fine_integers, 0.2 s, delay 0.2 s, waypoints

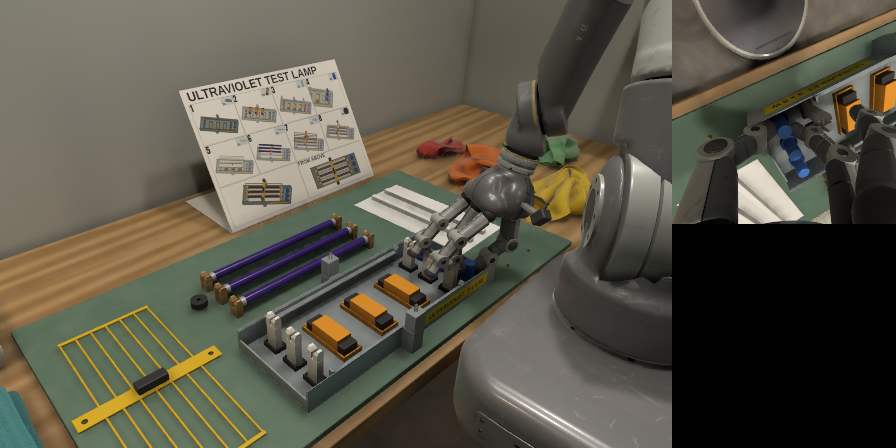R 345 -215 53, 14 26 -95, 44 85 30, 15, tips 0 -22 174, 30 94 176, 0 17 178, -30 95 176. Base. Camera -7 495 565, 59 -63 -50, -72 -69 1
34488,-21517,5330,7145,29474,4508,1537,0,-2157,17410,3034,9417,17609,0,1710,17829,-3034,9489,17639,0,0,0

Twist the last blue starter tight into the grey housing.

34488,-21517,6330,6885,29521,4649,2195,0,-2510,17415,3034,9508,17607,0,2021,17861,-3034,9572,17586,86,-1,-7
